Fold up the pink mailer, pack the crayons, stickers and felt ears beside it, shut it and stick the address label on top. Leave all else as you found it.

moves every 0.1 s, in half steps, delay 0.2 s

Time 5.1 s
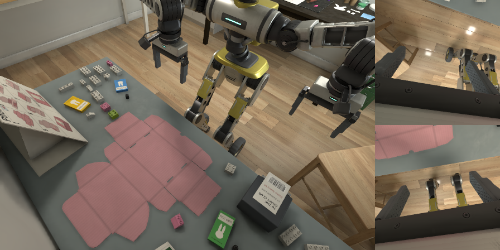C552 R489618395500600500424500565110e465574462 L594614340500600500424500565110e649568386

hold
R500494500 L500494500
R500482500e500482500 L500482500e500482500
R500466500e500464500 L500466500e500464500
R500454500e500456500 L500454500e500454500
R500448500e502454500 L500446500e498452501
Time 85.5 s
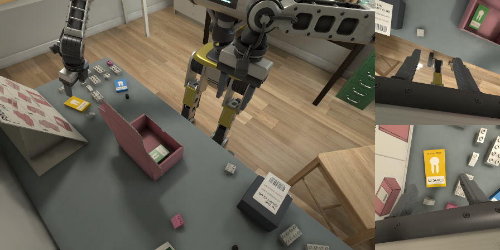C552 R390652408466593512530498595076e418566465 L534598345491599488419499558060e609545342

R490510499500506502500 L499500498
hold
hold
hold
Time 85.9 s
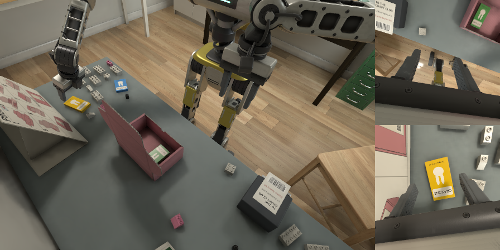C552 R385658408466593516542500591076e419571460 L534597345492599488419500558060e610545343

hold
R500498500
hold
hold
hold
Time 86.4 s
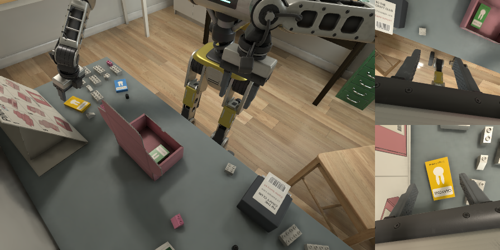C552 R385657408465592516542500591076e419571460 L534597345492599489419500558060e610545343

R500524500500500500497
R500550500
R500562500500498500500
R500558498500498500497
R500548500e508522484
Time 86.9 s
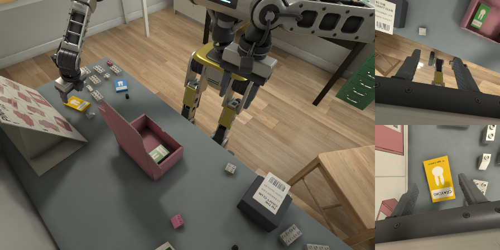C552 R385661408465593516542500591073e419574459 L534597345492599489419500558060e610545343

R500536500e506514483
R500520500
R502508500
hold
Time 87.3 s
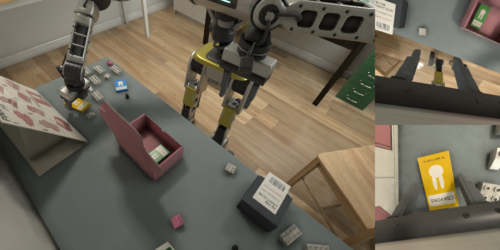C552 R385673408465592516541500591070e421579455 L534597345492599489419500558060e610545343

R500500500498500500497
hold
hold
R500498500500500500497
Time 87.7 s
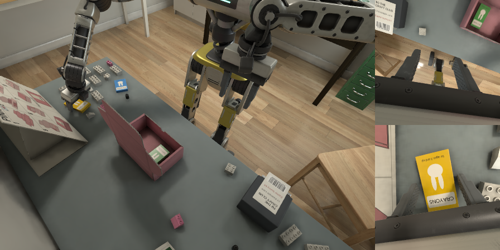C552 R385674408465593515541500591069e421580454 L534597344492599489419500558060e610545343

hold
R500500500500500500497
hold
R500500500500500500497
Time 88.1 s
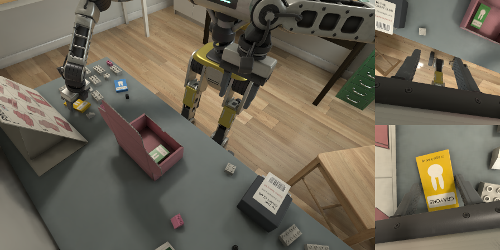C552 R385674408465593515541501591064e421580455 L534597344492599489419500558060e610545343

hold
R500500500500500500497
hold
R500500500500500500497
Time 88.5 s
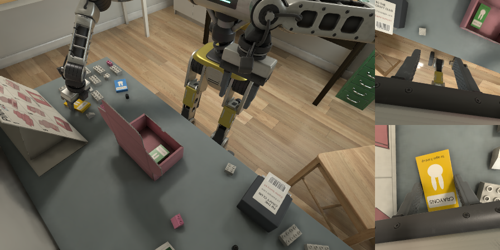C552 R385674408465593515541501591058e421580455 L534597345492599489419500558060e610545343

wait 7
R502456499
R507414498500498500500
R525410492500490500500
R549430488502482500500
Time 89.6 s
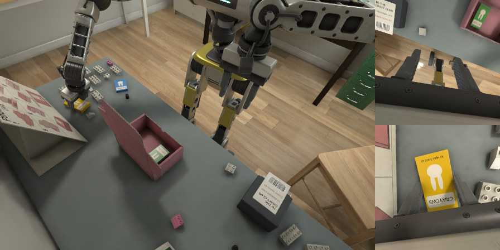C552 R385671408466593515541501591055e420578456 L534597344492599489419500558060e610545343

R569452480502474500500e495464511
R584468476500468500500
R591474474500466498500
R594476472502464500500
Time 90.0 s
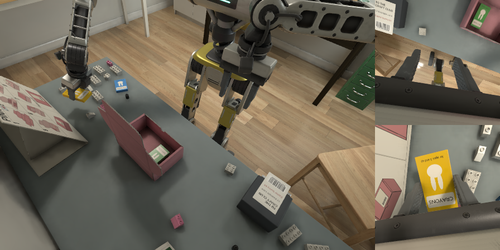C552 R395655405463593511529501596055e418568462 L534597345492599489419500558060e610545343

R596478471500464500500e505484481
R596476471500464500500e504482474 Le500498500
R594476472500464500500e508486469
R592480470500464498500
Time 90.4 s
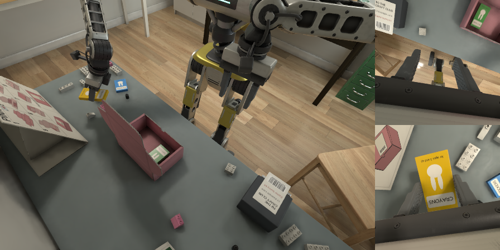C552 R413650400462592502505500600055e419565460 L534597345492599489419500558060e610545343

R586486462502464499500
R581488448500464500500
R573500438500464500500e523498436
R566506428500464500500e531500427
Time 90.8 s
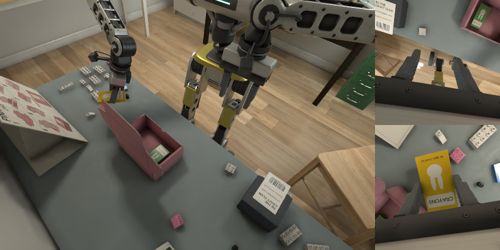C552 R435645391463593490475500597055e421562452 L534597345492599488419500558060e610545343

R561510421500464500500
R559512420500464498500
R557514424500464498500
R551522428500466500500e538516446
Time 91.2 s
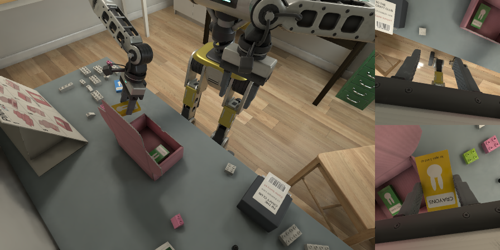C552 R451646376467592481449500586055e427563437 L534597345492599489419500558060e610544343

R539546444498476500500e537528454 Le500504500
R526570461498486500500
R513590481
R503596495500498500500
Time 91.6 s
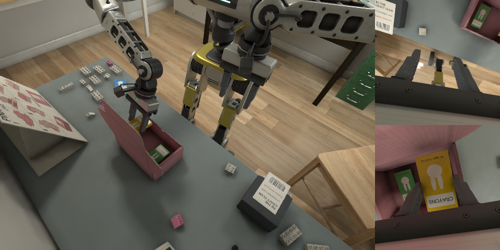C552 R462652361473593474430500572055e435568425 L534597344492599489419500558060e610545343

R500578500e516548494
R498550501e512528495
R500524502e504512499
hold
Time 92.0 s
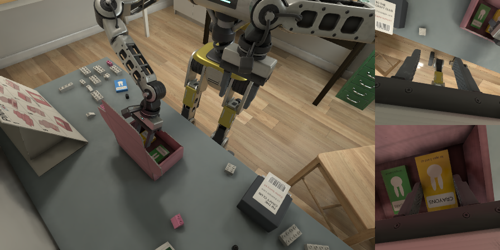C552 R463671358474593474428499569055e441580421 L534597344492599489419500558060e610545343

hold
hold
R500502500500500500508
hold
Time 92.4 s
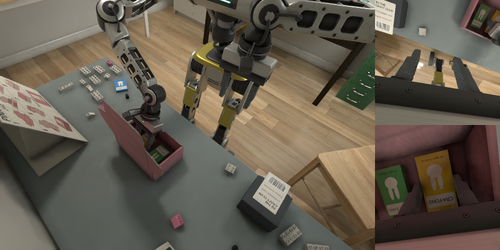C552 R463674358474593473428500570055e441582420 L534597344492599489419500558060e610545343

hold
R500498500
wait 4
R500454500
R500410502e479442509
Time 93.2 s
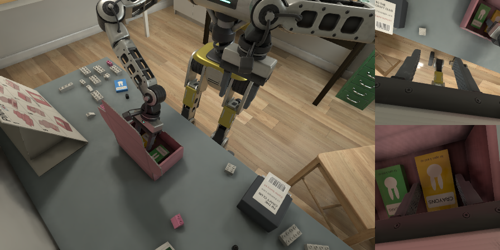C552 R463674358474593473428500570063e441582421 L534597345492599489419500558060e610545343

R493398511500498500500e473432518
R489412520500494500503e471440526
R489444520500482500500
R490474516500470500500
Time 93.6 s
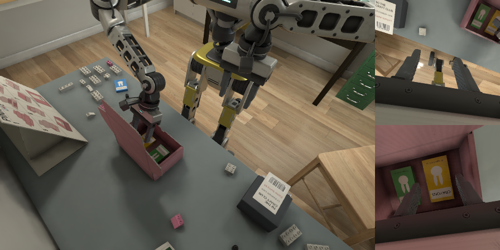C552 R463661359474593473428500569063e437572423 L534597344492599489419500558060e610545343

R489492518502464500500
R489496520502462500503
R488498522500462500500
R486500523500462500500e478486538
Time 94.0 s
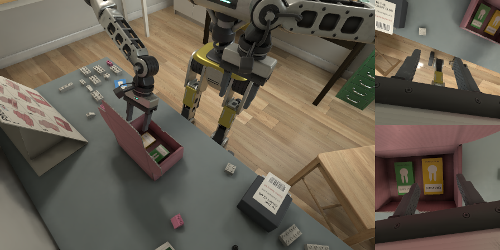C552 R460650364480593468416500554066e431566430 L534597345492599489419500558060e610545343

R485502525500464500500e480484536
R485504527500464500504
R485504527500464500500
R485504527500464500500
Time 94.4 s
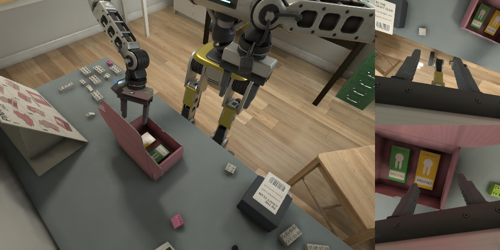C552 R458650369489593464404500527069e426563439 L534597345492599489419500558060e610545343

R485504527500462500500e482504545
R485504527500462500503e481516551
R485504527502462500500e484516547
R485504527502462500500e487508542
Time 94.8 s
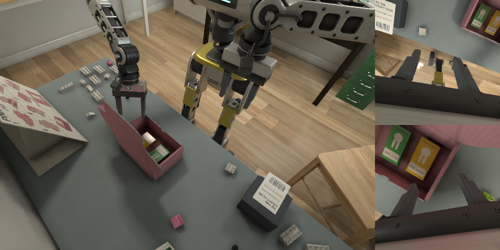C552 R454651375500592462400500499073e422562448 L534597345492599489419500558060e610545343

R485506527500462500500
R485504527500462500504
R485504527500462500500
R485504527500464500500
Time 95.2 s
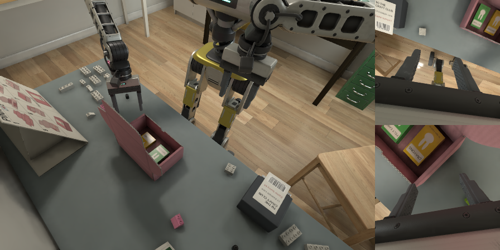C552 R451652381511593464404500471076e419565457 L534597344492599488419500558060e610544343

R485506527500464502500
R485504527500462502503
R485504527500460500500
R485504527502462500500
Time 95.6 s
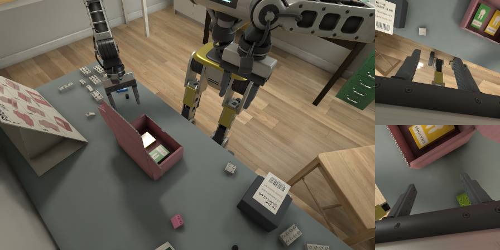C552 R448653387520593468416500446080e418565464 L534597345492599489419500558060e610545343

R485504527500462500500
R485504527500462500504
R485504527500462500500
R485504527500462500500
